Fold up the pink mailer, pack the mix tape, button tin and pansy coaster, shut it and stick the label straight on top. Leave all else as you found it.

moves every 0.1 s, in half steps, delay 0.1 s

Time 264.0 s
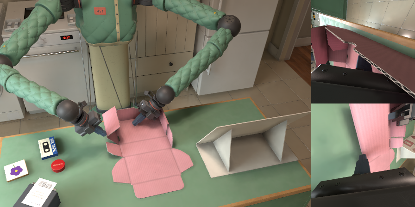C541 R452753490557580517577440521000e322711561 L482769522432571481568571519000e601682619

hold
hold
hold
R487534463509500471500
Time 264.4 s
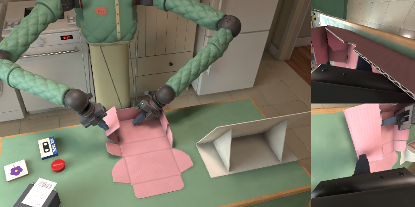C541 R454749495548587514583450524000e323705559 L482769523432570481568571519000e600682619

R480566431516500446500
R483592438514502450500
R504584466508502467500e542580514
R523554494
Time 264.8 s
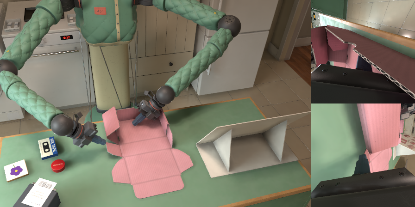C541 R452763483571567521565426518000e324720563 L482769522432570481568571519000e600682619

R541522512
R549502519498500498500
R549494519500500500500
R542478514498500510500 L500498500
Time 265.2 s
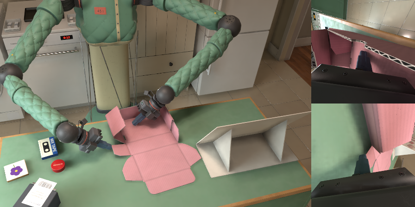C541 R459768484574564521562423517000e329726564 L482769523432570481568571519000e600681619

R542464514495498517500
R542456514493498525500
R544462516494498529500e556442460
R550472517496496532500
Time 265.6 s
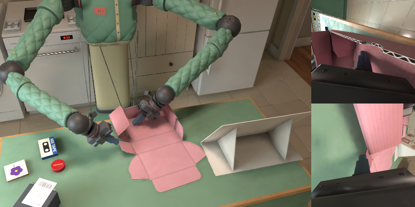C541 R467761486564574520571433520000e334719559 L482769522432570481568571519000e600682619

R550486518498496532500
R550498518499496528500
R552510518497496526500
R547524519496498522500
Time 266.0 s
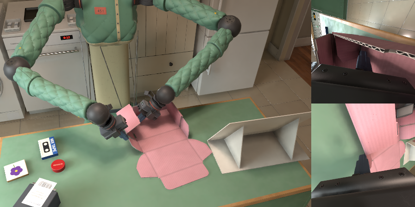C541 R478758489546587520584450523000e346708552 L482769522432570481568571519000e600682619

R544536516497498518500
R535546517497498518500e569502491
R530548516497500516500e562504493
R515528509496500509500
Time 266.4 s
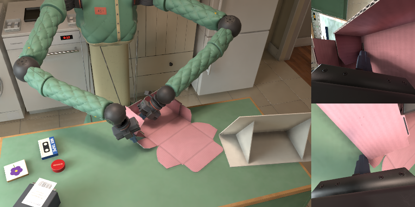C541 R486766492534593517589463525000e359706549 L482769522432570481568571519000e600682619

hold
hold
hold
hold
hold
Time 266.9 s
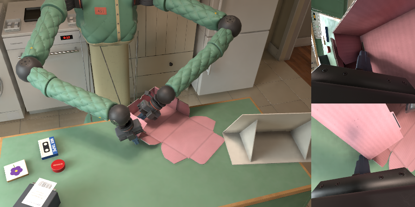C541 R488768492531594516590466526000e362705549 L482769523432570481568571519000e600681619

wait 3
R495496503500500498500
R480472498504500491500
R461442493506500481500
R451422489504502478500
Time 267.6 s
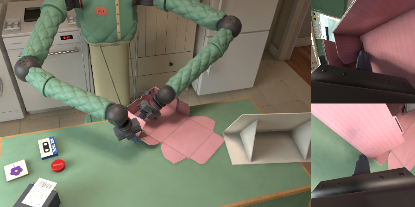C541 R486765492535592518589461525000e360706549 L482769522431570481568571519000e600681619

R457422492503502484530e465490504
R467426502499500496500e482474497
R475436516494500511500e493458493
R472458541484502540500
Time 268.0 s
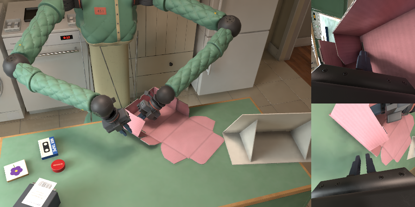C541 R478749491542589518586455524027e348702550 L482769522432570481568571519000e600682619

R465478565476502561500
R465492579477500559500
R466500583482500543500
R470504584492500523500e496482499
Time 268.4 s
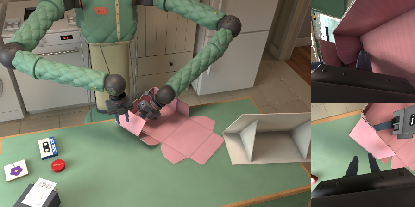C541 R471746505507600503596493528030e348687548 L482769522431570481568571519000e600682619

R473504580
R480504553
hold
hold
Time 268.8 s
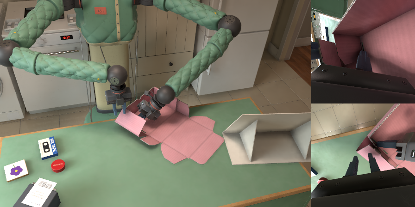C541 R467747518500600500596499528030e344684548 L482769522432570481568571519000e600682619

hold
hold
hold
R500498502
hold
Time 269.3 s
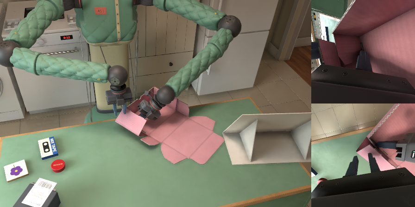C541 R467747518500600501596500528030e344685548 L482769522432570481568571519000e600682619

hold
hold
R481476480501500496470 L501482504
R464460454502502490500 L507462505
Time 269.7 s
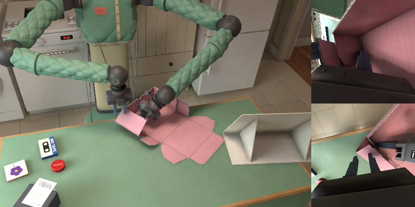C541 R467747517500600501596499528030e344685548 L482769522432570481568571519000e600682619

R451470438504502478500 L523434508
R447492433508502469500 L537418517500498498500e523470529
R447506427509504465500e443544524 L549418530505492493500e528446534
R447510427509504463500e453546524 L555430543511486486500e522434537
